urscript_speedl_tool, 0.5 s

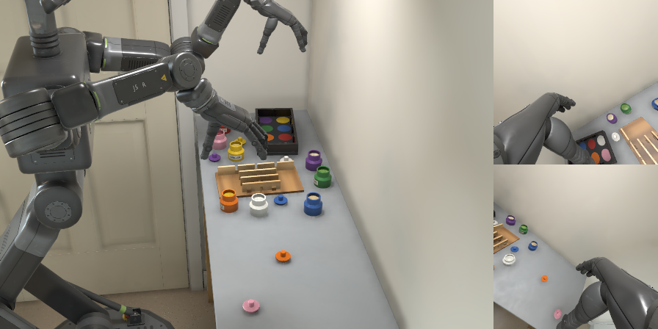R -34 692 1151, 0 100 0, 99 0 16, 96, tips 15 -12 123, 21 106 124, 4 106 125, -13 107 122, -28 104 102. L 90 662 1645, 0 100 0, -99 0 -16, 96, tips 15 12 123, 21 -106 124, 4 -106 125, -13 -107 122, -28 -104 102. Base. Camera 1030, 0 53 85, 100 1 0

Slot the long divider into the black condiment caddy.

speedl(in_tool([-0.003, -0.002, 0.000, 0.00, 0.00, 0.00]), a=5) # right
rq_move(0) # right
set_thumb([0.000, 0.000, 0.000]) # right
set_index([0.000, 0.000, 0.000]) # right
set_middle([0.000, 0.000, 0.000]) # right
set_ring([0.000, 0.000, 0.000]) # right
set_little([0.000, 0.000, 0.000]) # right
speedl(in_tool([0.003, 0.001, -0.001, 0.00, 0.00, 0.00]), a=5) # left
rq_move(0) # left
set_thumb([0.000, 0.000, 0.000]) # left
set_index([0.000, 0.000, 0.000]) # left
set_middle([0.000, 0.000, 0.000]) # left
set_ring([0.000, 0.000, 0.000]) # left
set_little([0.000, 0.000, 0.000]) # left
set_base([-0.016, -0.239, -0.128])
